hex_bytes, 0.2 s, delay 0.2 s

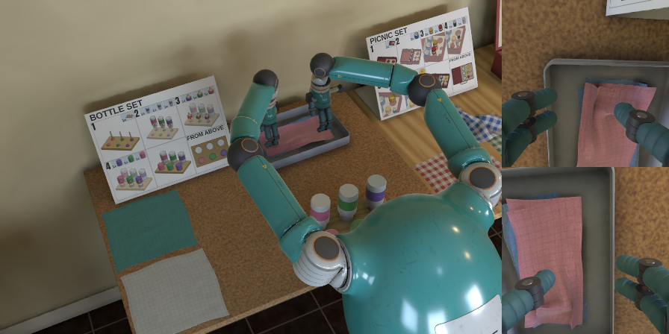R 146 1278 1394, -2 100 7, 38 8 -92, 53, tips 0 -36 145, 12 35 147, -12 34 147. L -24 1284 1338, -3 100 8, -38 -9 92, 51, tips 0 35 145, 12 -33 147, -12 -33 147. Base. Camera 1405, -4 73 68, 100 6 0

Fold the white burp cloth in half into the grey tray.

6F38E68177B980481C9238008008008008008008008008009256E881083981081492E800800800800800800800800800800800800
